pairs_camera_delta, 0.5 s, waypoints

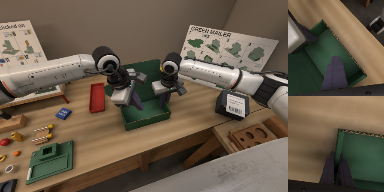R 100 48 640, 0 63 78, -95 23 -19, 8. L -16 47 527, 33 54 77, -21 84 -50, 0. Base. Head -17 51. Camera 551, 0 -63 -77

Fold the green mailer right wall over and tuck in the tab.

R: position x=+0 y=+1 z=+1 rotation rx=+0.0 ry=-0.1 rz=+0.1 grip=-8 | L: position x=+60 y=-10 z=+9 rotation rx=-0.3 ry=-3.2 rz=-29.9 | base forward=+0 left=+0 turn_left=+0.0 | head pan=-0.1 tilt=+0.0
